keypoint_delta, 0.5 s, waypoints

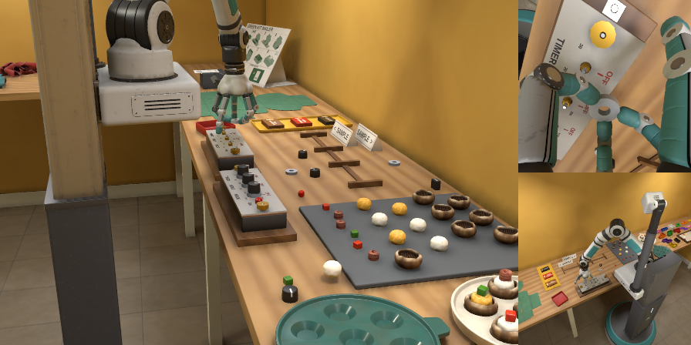R -71 433 1719, 1 100 -1, 98 -1 -21, 28, tips 0 -22 131, 90 -29 145, 13 18 131, -13 17 131, -89 -29 145. Base. Camera 528, 0 32 95, 100 1 0

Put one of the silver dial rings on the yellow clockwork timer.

R460512505512499500482501502t500503498i500500500m498497498r502498498l500500500 B500500500
